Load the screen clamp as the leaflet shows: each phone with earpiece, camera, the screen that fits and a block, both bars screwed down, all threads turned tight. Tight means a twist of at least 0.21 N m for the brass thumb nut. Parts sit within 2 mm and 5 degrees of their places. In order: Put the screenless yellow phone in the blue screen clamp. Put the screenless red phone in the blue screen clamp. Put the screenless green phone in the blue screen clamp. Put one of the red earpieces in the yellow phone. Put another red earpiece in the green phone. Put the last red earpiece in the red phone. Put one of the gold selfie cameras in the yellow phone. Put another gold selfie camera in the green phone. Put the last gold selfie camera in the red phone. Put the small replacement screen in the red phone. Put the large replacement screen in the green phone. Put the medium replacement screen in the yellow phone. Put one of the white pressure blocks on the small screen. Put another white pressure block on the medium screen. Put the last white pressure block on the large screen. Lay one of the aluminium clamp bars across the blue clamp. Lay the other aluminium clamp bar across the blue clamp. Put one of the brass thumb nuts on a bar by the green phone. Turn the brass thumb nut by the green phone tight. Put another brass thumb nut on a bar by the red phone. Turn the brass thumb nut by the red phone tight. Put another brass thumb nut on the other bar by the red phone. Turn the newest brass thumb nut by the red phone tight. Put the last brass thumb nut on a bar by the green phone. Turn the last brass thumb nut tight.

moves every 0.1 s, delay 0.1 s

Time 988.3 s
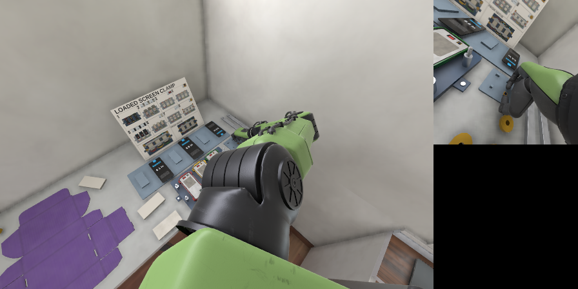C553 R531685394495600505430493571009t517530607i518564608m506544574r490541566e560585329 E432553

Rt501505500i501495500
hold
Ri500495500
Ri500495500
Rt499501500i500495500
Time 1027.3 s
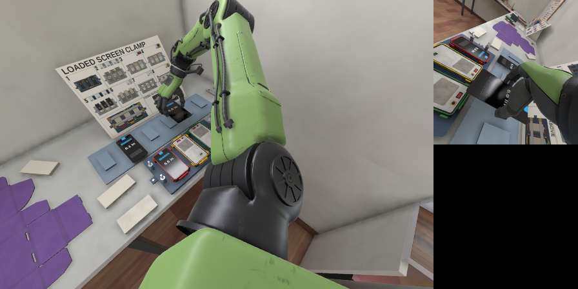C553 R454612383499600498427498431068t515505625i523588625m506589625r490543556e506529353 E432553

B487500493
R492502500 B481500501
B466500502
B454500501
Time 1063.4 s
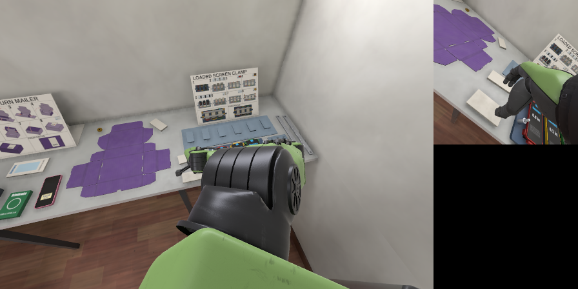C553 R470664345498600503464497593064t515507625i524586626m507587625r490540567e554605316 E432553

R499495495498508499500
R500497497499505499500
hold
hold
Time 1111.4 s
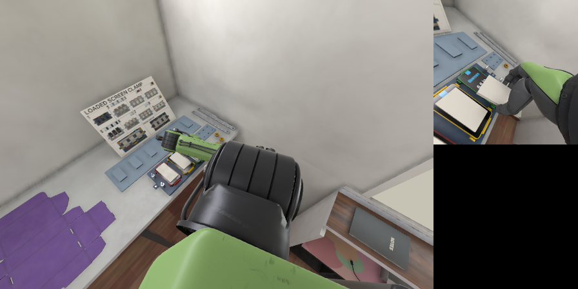C553 R468664366500600500553500585050t515514624i524579625m506579625r490543556e524616319 E432553

B548497458
R496502502 B552497455
B547497459
B534498469
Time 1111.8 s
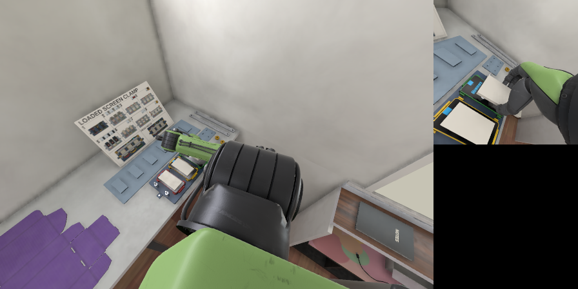C553 R469664366500600500553500585050t515514624i524579625m506579625r490543556e526616318 E432553

B517498484
R502497498500499501500
R502498498
hold
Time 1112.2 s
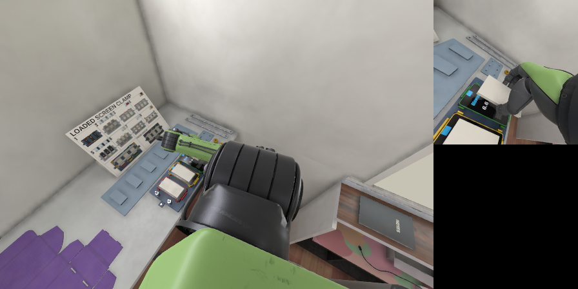C553 R468664366500600500553500585050t515514624i524579625m506579625r490543556e525616318 E432553

hold
hold
hold
hold
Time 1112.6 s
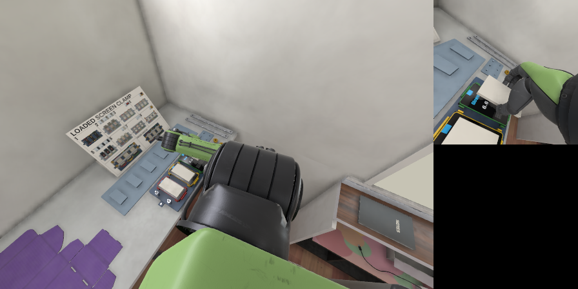C553 R468664366500600500552500585050t515514624i524579625m506579625r490543556e525616318 E432553

hold
hold
hold
R499501502500499500500 B500500500
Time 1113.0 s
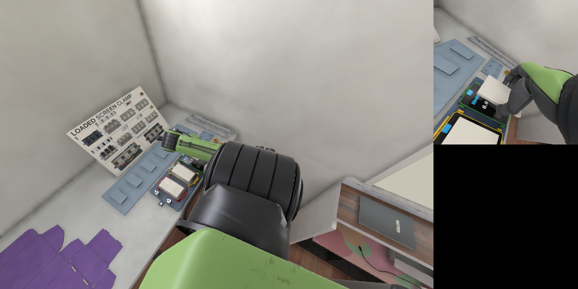C553 R468664366500600500552500585050t515514624i524579625m506579625r490543556e525616319 E432553

R500502503500498500500
R500501502
hold
hold
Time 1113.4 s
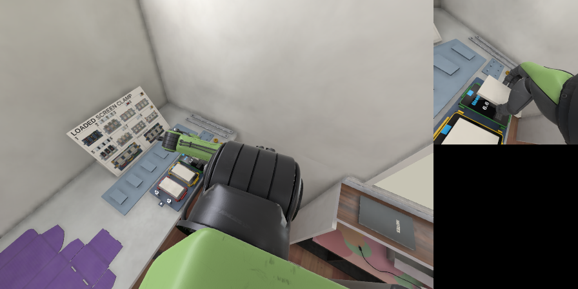C553 R468664367500600500551500586050t515514624i524579625m506579625r490543556e525616319 E432553

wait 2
R500502500
R500508500e500508500
R500516499e500517500
R500524499e500523500
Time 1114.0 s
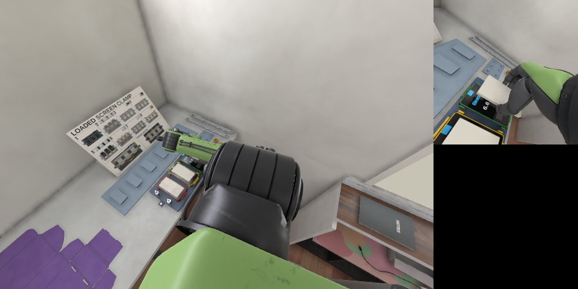C553 R468665367500600500551500586050t515514624i524579625m506579625r490543556e525616319 E432553

R499528500e499524499
R499527500e499524499
R499524499e499524500
R500522499e500523500
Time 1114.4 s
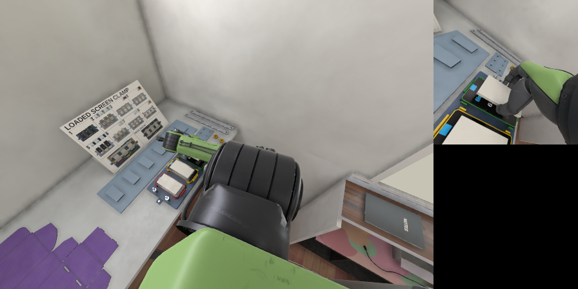C553 R468666367500600500551501586050t515514624i524579625m506579625r490543556e525616318 E432553

R500518499e500522501
R500511500e500515502
hold
hold
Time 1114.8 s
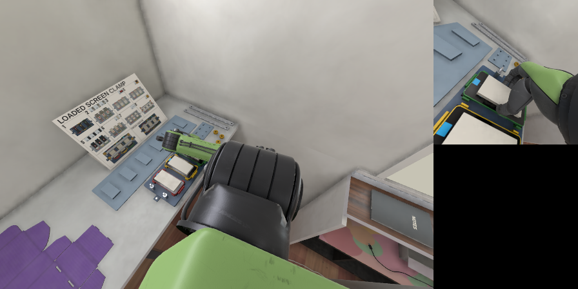C553 R468665367500600500551500586050t515514624i524579625m506579625r490543556e525616319 E432553

hold
hold
hold
hold
hold
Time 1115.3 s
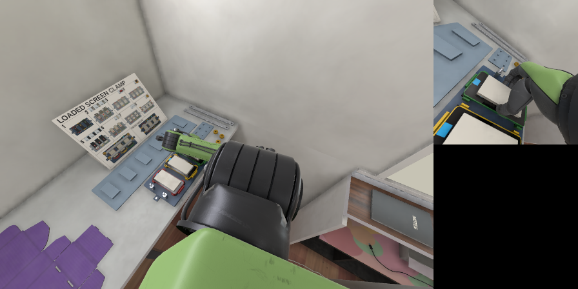C553 R468664367500600500551500586050t515514624i524579625m506579625r490543556e525616319 E432553

hold
R500499499
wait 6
R500500499t500506500i500497500m500497499
Rt499500500i500499500m500499500
Rt500499500i500502500m500502500
R500500500t500498500i500503500m500503500
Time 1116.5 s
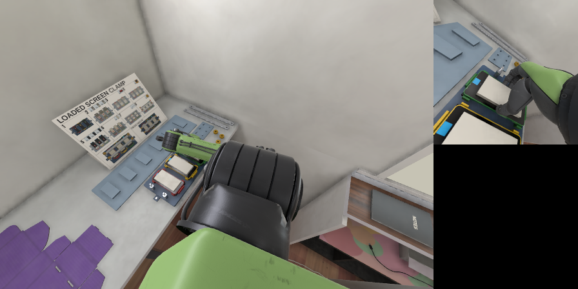C553 R468664367500600500551500586052t515512625i524579625m506579625r490543556e525616319 E432553

Rt500497500i500504500m500504500
Rt500495500i500505500m500505500r500499502
Rr500498506
Rt500498500r500497507
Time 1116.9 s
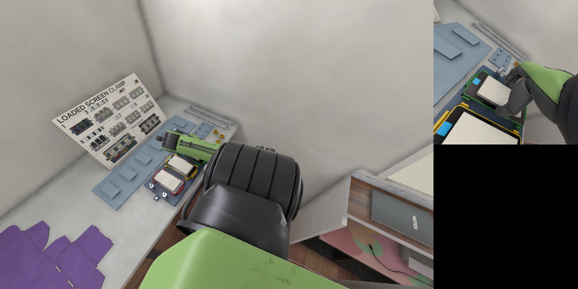C553 R468664367500600500551500586061t515509625i524584625m506584625r490542557e525616319 E432553

Rr500498506
Rr500500504
Rr500500503
hold
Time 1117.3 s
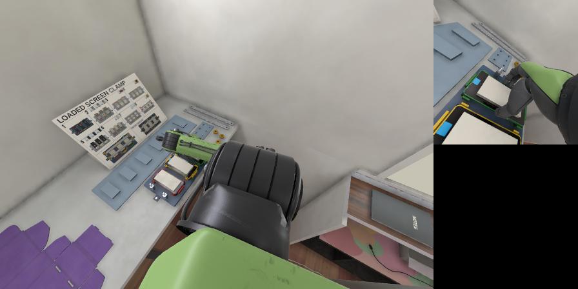C553 R468664367500600500551500586063t515507625i524585625m506585625r490540565e525616319 E432553

hold
R500497500
R500491500e500492500
R500482500e500483500
R500475500e500477500
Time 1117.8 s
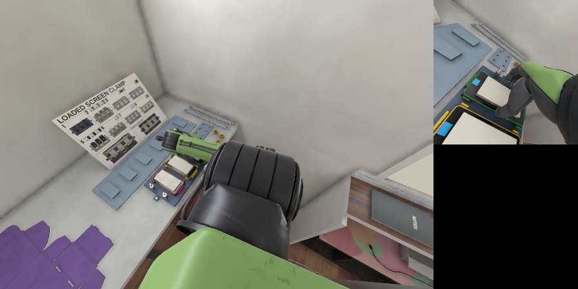C553 R468664367500600500551500586063t515507625i524585625m506585625r490540566e525616319 E432553

R501473499e500476501
R501473500e500476501
R501477500e500477500
R500484500e500480499
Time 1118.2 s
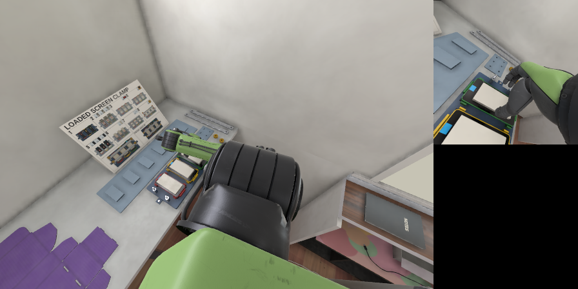C553 R468663367500600500551500586063t515507625i524585625m506585625r490540566e525616319 E432553

R500493500
hold
hold
hold
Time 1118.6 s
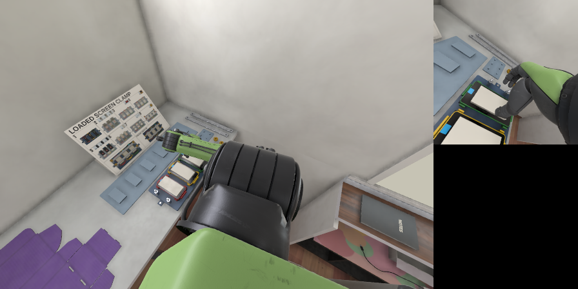C553 R468665367500600500551500586063t515507625i524585625m506585625r490540566e525616319 E432553

hold
R499500512500500499500t500504500i499495500m500495500
R499501526501500497500t500511500i499488500m500488500
R499501541501501496500i500488500m500488500
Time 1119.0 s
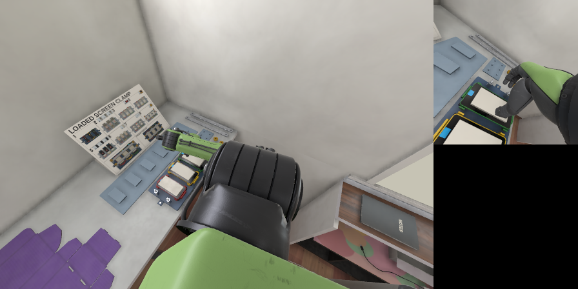C553 R468664370501600500551499586058t515510625i524582626m506582626r490540566e524616320 E432553

R500500550501501496500t500510500i500488500m500488500
R502498554501501496500t500510500i500495500m500495500
R504495553500501497500t500500499i500499500m500499500
R506493551500501498500t501504499i500496499m500496499r500500499
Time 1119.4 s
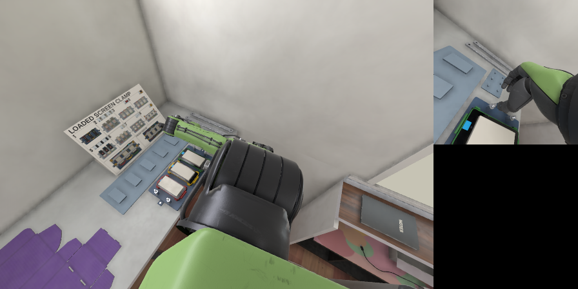C553 R468665390507600500552496585032t515523625i524570626m506570626r490540566e516612326 E432553

R508492550t500503500i500498500m500498500r500501500
R510491548500501500500t500504500i500498500m500499500
R511490545t500507499i500497500m500497499r500500498
R513488542500500501500t500501500i500501500m501500500r500499500
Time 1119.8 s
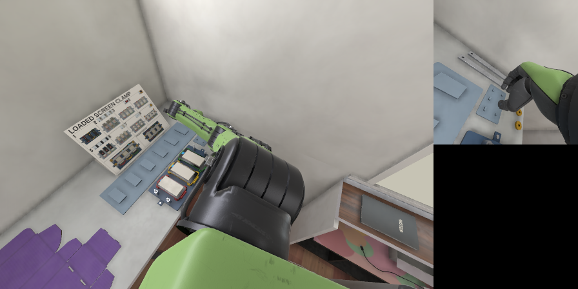C553 R471662410508600499553497585027t515525624i524567625m506568625r490541566e505604334 E432553

R514486539500500502500i500501500m500501500
R515484537501500503500
R516483535501499504500
R515485528501499504500
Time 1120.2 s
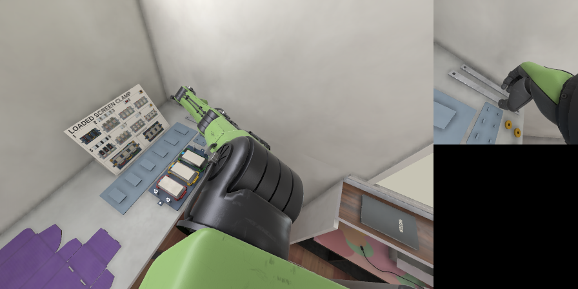C553 R477656426504600499553499585026t515526624i524568625m506568625r490540566e498593341 E432553

R511488519501499503500
R507492511501499502500
R505494507
R503497503501500501500
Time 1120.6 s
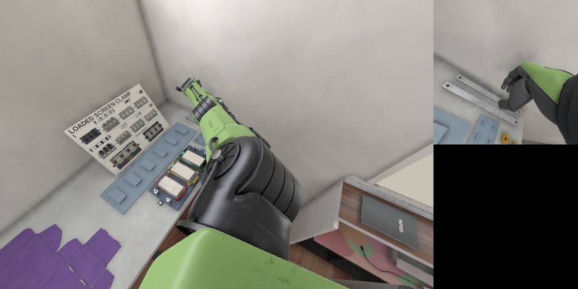C553 R481652434500600499552501585027t515526624i524568625m506568625r490540566e494584345 E432553

hold
R500500500
hold
R500500499
R500504499e500505500
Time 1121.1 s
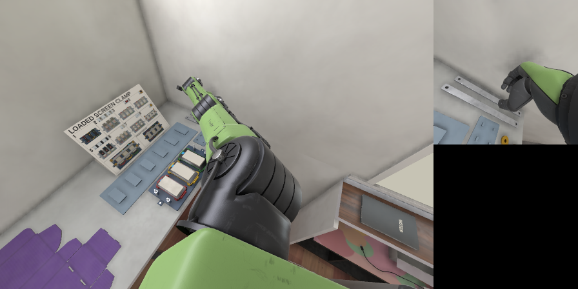C553 R481651434500600500552500585027t515526624i524568625m506568625r490540566e494583346 E432553

R500512499e500512500
R500520500e500519500
R499526500e499523500
R499528501e499525499
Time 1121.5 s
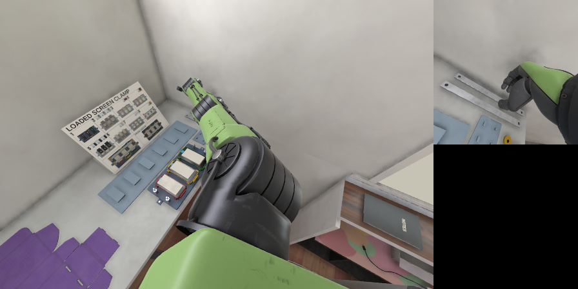C553 R481652434500600500552500585027t515526624i524568625m506568625r490540566e494582346 E432553

R499526500e500524500
R500524500e500524500
R500523500e500524500
R500522500e500524500
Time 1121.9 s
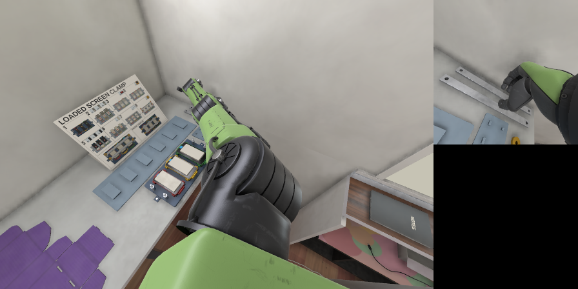C553 R481653434499600500552500585027t515526624i524568625m506568625r490540566e494582345 E432553

R499519501e501523500
R500512501e501516501
hold
R500499499
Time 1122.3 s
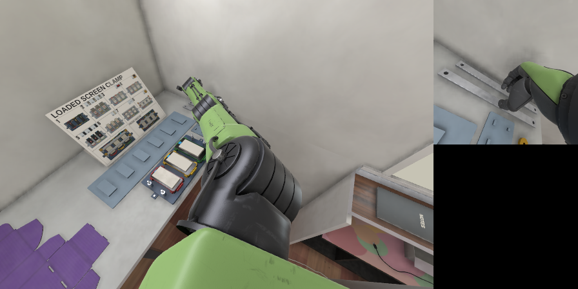C553 R481651434500600500552500585027t515526624i524568625m506568625r490540566e494583345 E432553

hold
hold
hold
R500502500
R500508500e500508500
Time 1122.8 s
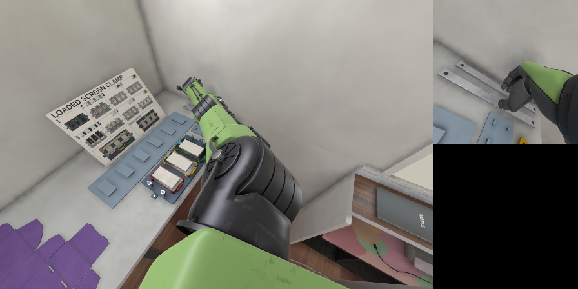C553 R481651434500600500552500585027t515526624i524568625m506568625r490540566e494583345 E432553

R500516500e500518500
R500524500e500524500
R500526500e500524500
R500524500e500523500
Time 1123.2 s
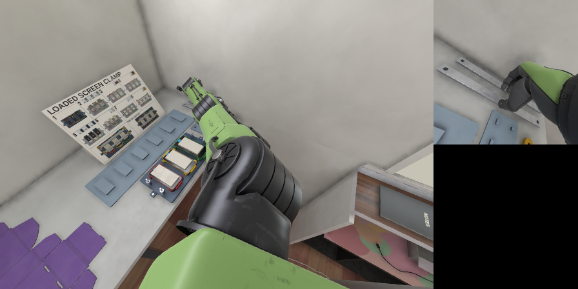C553 R481652434500600500552500585027t515526624i524568625m506568625r490540566e494584346 E432553

R500518500e501522500
R500510500e501513500
hold
hold
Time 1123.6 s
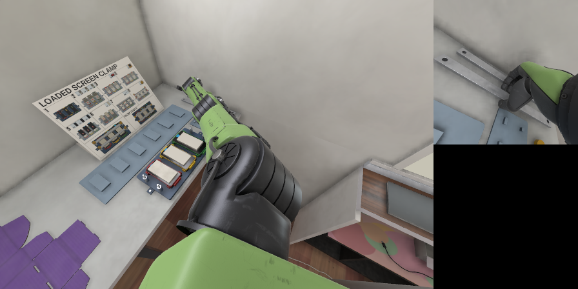C553 R481651435500600500552500585027t515526624i524568625m506568625r490540566e494583346 E432553

hold
hold
Rt500505500i500495500m500496500
hold
Ri500495500m500496500
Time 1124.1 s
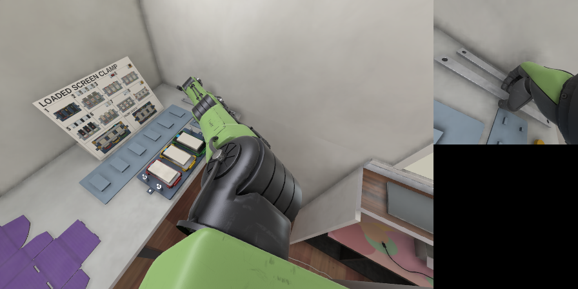C553 R481651435500600500552500585025t515527624i524566625m506567625r490540566e494583346 E432553

Rt500505500i500499500m500496500
Rt501505498i500498499m500499499
Rt501511496i499495498m500497498r500501498
Rt502517494i499492497m500494497r500500497
R500501500r500500497
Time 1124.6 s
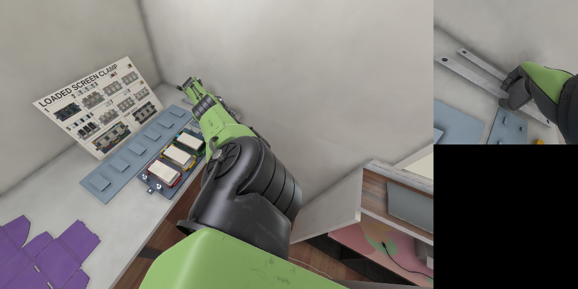C553 R481651435500600500552500585019t515530624i524563625m506564625r490540565e494583346 E432553

Ri499492498m500493498r500500497
Rt501515496r500500497
Rr500500497
hold
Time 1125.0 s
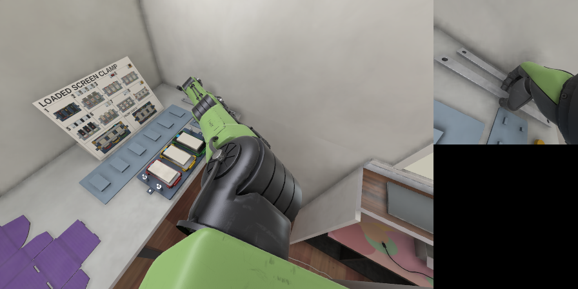C553 R481651435500600500552500585017t515531624i524563625m507563625r490540561e494583346 E432553

Rr500501497
R500500499
R500495500e500495500
R500486500r500501499e500486500
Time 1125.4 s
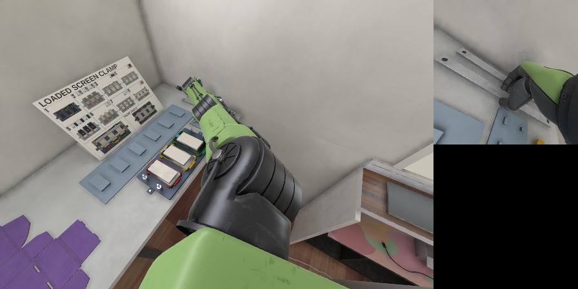C553 R481651434500600500552500585017t515531624i524563625m507563625r490541557e494583346 E432553

R500476500e500478500
R500470499e501475500
R500470499m499493497r500501499e501476500
R500475499e500476500
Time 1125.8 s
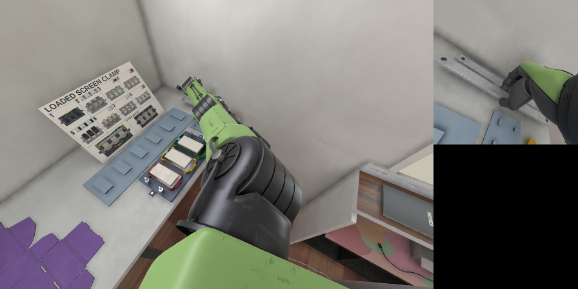C553 R481651434500600500552500585017t515531624i524563625m507563625r490542557e494583345 E432553

R501483499e499479500
R500491499e499489500
hold
hold
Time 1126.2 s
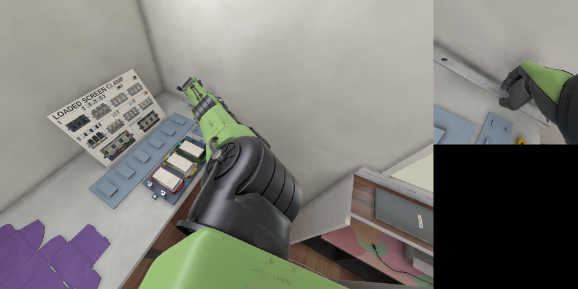C553 R481652434500600500552500585017t515531624i524563625m506563625r490543556e494584345 E432553

hold
hold
R499498502503497499500
R497498504507494498500
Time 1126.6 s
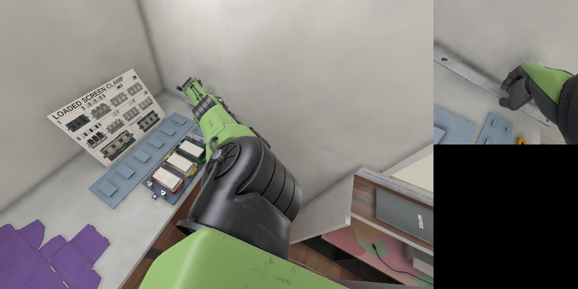C553 R481652434500600500552500585017t515531624i524563625m506563625r490543556e494584345 E432553

R495499503511491497500
R493500500512489497500
R491500495512487498500
R490498491512486499500
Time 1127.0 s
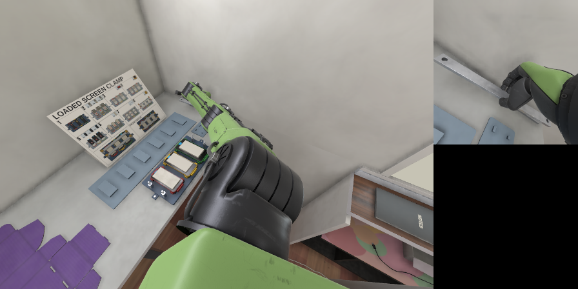C553 R479651436503599513542487590017t515531624i524563625m506563625r490543556e502592342 E432553

R489497487511485500500
R490496484510484501500
R490496480509483501500
R491494477508483501500
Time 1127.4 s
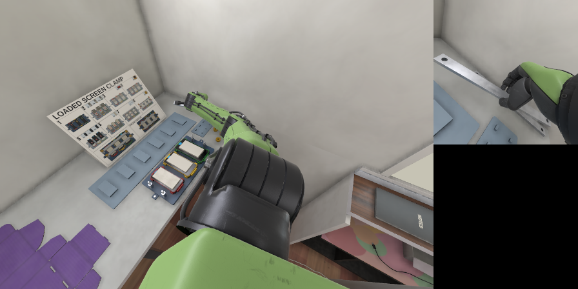C553 R475650432499596529522472593017t515531624i524563625m506563625r490543556e519598339 E432553

R490493474506482501500
R490492471504482501500
R489493469503481501500
R489492467501481500500
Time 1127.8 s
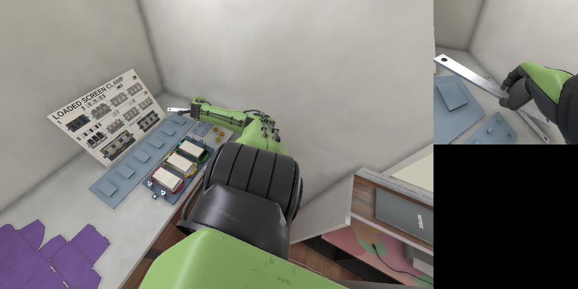C553 R472647422490593536499463593017t515531624i524563625m506563625r490543556e535593338 E432553

R489493465500481499500
R489493463498482498500
R489494461497482497500
R488495460496482496500
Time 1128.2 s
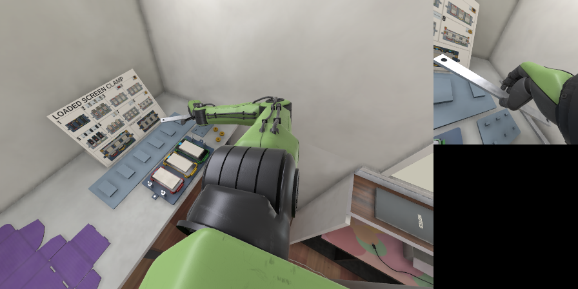C553 R466644408481593533474463589017t515531624i524563625m506563625r490543556e545580341 E432553

R487495459495482495500
R485496459495483494500
R483496459494483493500
R482497459494483493500
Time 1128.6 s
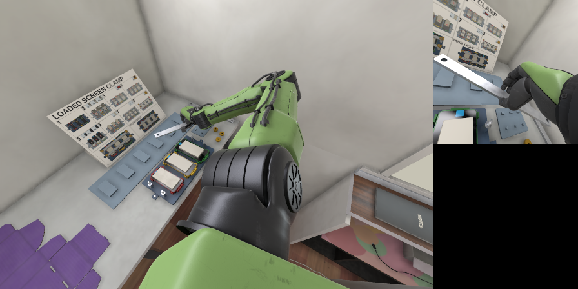C553 R461643390481596522449471581017t515531624i524563625m506563625r490543556e543563347 E432553

R481497457494483492500t503515496
R480498456494484492500
R480499455494484491500
R481501455494485491500
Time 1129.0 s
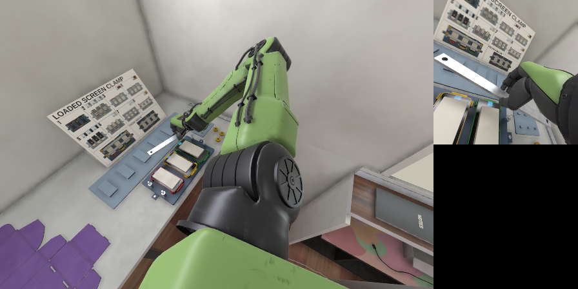C553 R454642372487599511429483569017t515531624i524563625m506563625r490543556e529546353 E432553

R485502460495488492500
R489503468496491493500
R494502478497494495500
R496501486498496497500
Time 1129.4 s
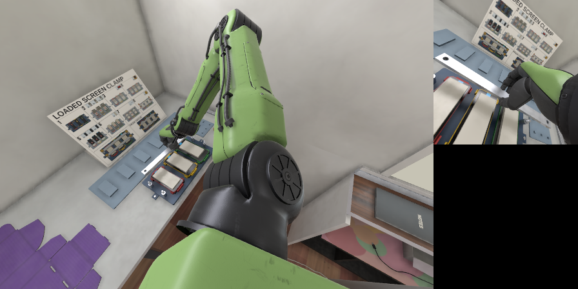C553 R448643356498600502417497556017t516531624i524563625m506563625r490543556e509534354 E432553

hold
hold
R500500500
hold
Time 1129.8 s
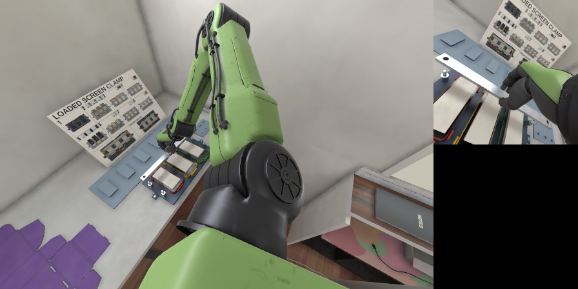C553 R447643352500600500415500553017t516531624i524563625m506563625r490543556e504532354 E432553

hold
R500499499499498501500t501515495
R501498499499497501500
R501499499
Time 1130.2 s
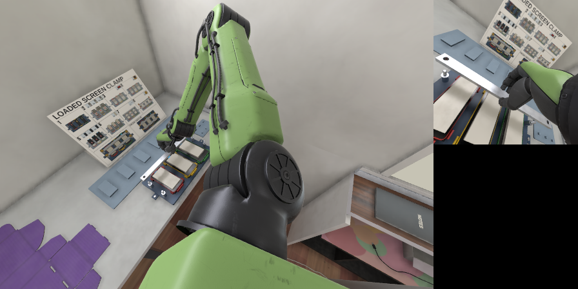C553 R448643352500600500415500552017t516531624i524563625m506563625r490543556e505533354 E432553

hold
hold
hold
hold
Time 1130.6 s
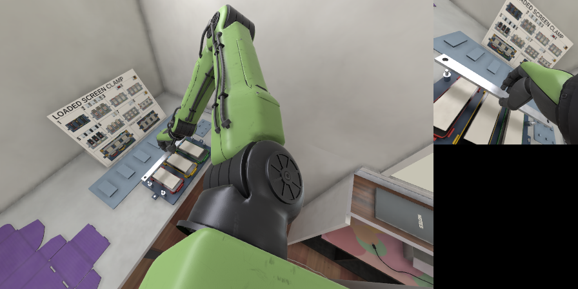C553 R448643352500600499414500550017t515531624i524563625m506563625r490543556e507533354 E432553

hold
R500502500e501503500
R500508500e501510500
R500516499e500516500
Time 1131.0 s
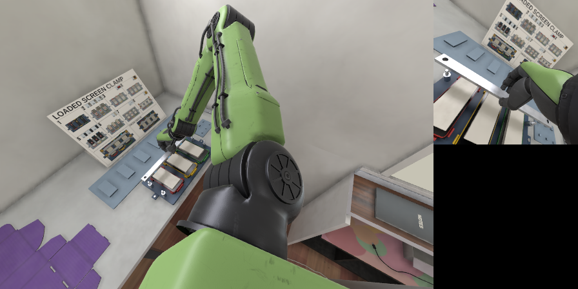C553 R448643352500600499414500550017t515531624i524563625m506563625r490543556e507533354 E432553

R499519499e499520500
R499516499e499517500
R499508500e499508500
hold
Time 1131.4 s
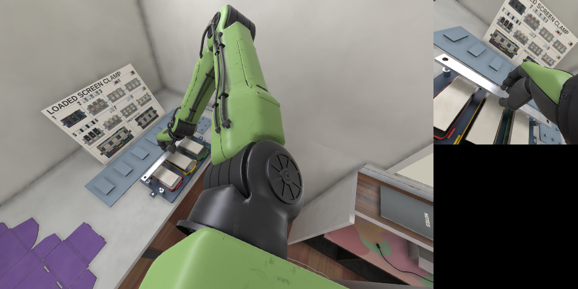C553 R448643351499600499414500550017t515531624i524563625m506563625r490543556e507533354 E432553

hold
hold
hold
hold
